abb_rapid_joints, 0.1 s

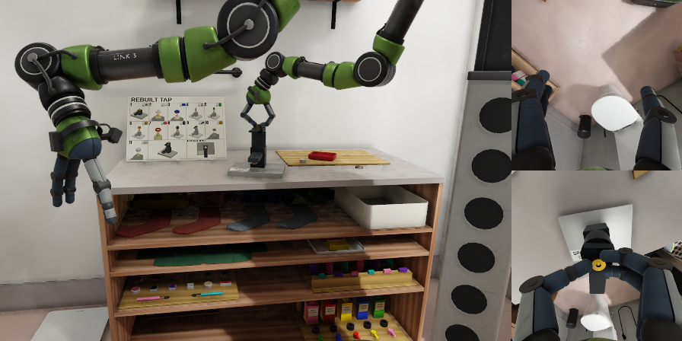R joints 0 16 83 17 -63 154, 634 -195 171, 0 0 -100, -92 -39 0, 10, tips 0 -14 128, 12 12 130, -12 14 130. L joints 41 32 52 -27 -114 -45, 443 593 129, 0 0 -100, -100 0 0, 126, tips 0 75 145, 12 -74 147, -12 -74 147. Torso joints 782. Base. Camera -142 906 344, 56 -79 -24, -81 -58 1
T_ROB_R: MoveAbsJ [0.4,16.4,83.2,16.7,-63.1,153.7], vmax, fine, tool0;
T_ROB_R: g_MoveTo 9.9;
T_ROB_R: Set_thumb [0.0,-14.1,128.2];
T_ROB_R: Set_index [11.5,12.4,130.1];
T_ROB_R: Set_middle [-11.5,13.5,130.3];
T_ROB_L: MoveAbsJ [40.8,32.4,51.6,-27.2,-113.8,-45.2], vmax, fine, tool0;
T_ROB_L: g_MoveTo 126.1;
T_ROB_L: Set_thumb [0.0,75.2,145.4];
T_ROB_L: Set_index [11.5,-74.1,146.5];
T_ROB_L: Set_middle [-11.5,-74.1,146.5];
Set_torso [782.0];
Set_base [0.0,0.0,0.0];

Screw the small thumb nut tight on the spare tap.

T_ROB_R: MoveAbsJ [3.3,19.6,78.5,32.3,-73.9,124.7], vmax, fine, tool0;
T_ROB_R: g_MoveTo 15.4;
T_ROB_R: Set_thumb [0.0,-17.1,128.2];
T_ROB_R: Set_index [11.5,15.3,130.1];
T_ROB_R: Set_middle [-11.5,15.7,130.3];
Set_base [-0.1,0.1,0.0];
